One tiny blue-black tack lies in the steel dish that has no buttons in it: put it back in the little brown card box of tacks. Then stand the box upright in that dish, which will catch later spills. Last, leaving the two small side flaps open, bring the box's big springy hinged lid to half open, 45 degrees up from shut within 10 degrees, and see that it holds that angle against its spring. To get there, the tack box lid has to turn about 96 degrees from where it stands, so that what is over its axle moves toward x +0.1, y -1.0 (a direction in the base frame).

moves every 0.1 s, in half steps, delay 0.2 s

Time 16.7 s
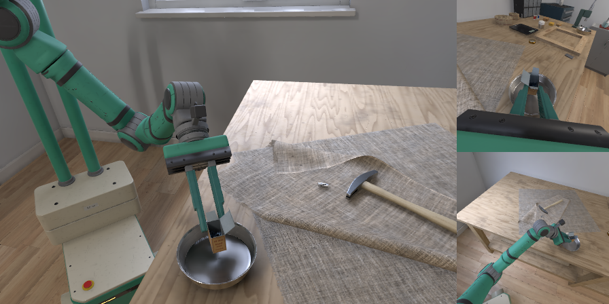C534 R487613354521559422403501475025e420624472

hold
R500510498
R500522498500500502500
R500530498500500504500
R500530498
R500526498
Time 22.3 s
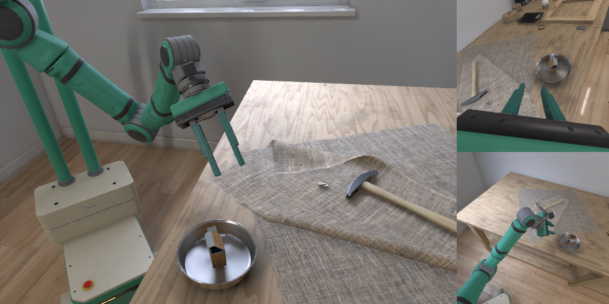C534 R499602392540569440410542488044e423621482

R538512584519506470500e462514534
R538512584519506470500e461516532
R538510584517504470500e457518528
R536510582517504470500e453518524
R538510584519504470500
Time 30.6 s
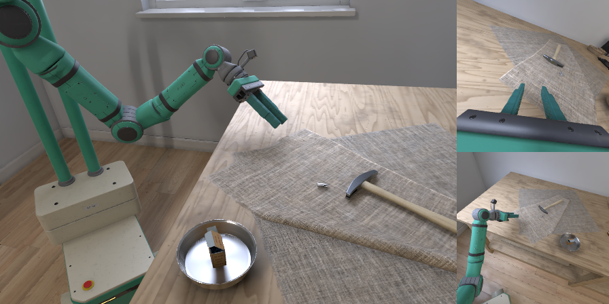C534 R531610460563557448450480416076e406627495

R487434511521514494540e537466536
R491452507515510495514e526474527
R496470504508506497500
R498488502
hold
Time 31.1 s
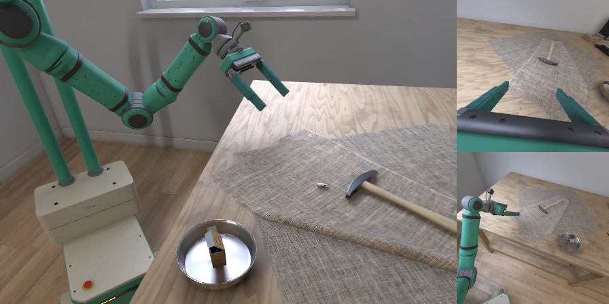C534 R528598462561562450442493419128e414619503

hold
hold
hold
hold
hold
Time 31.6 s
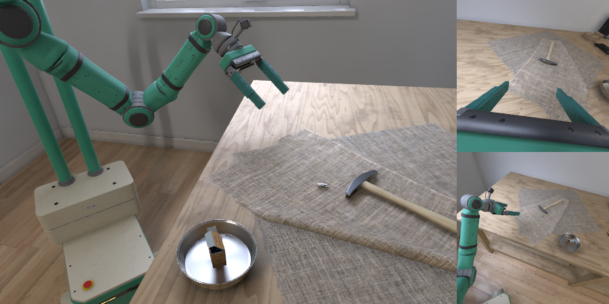C534 R528597462561562450441493419128e414619504

hold
hold
hold
hold
hold
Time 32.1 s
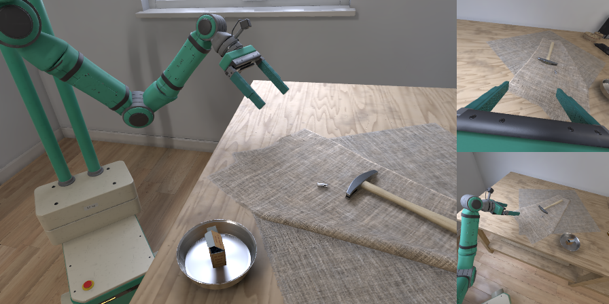C534 R528597462561562450441493419128e414619504

done
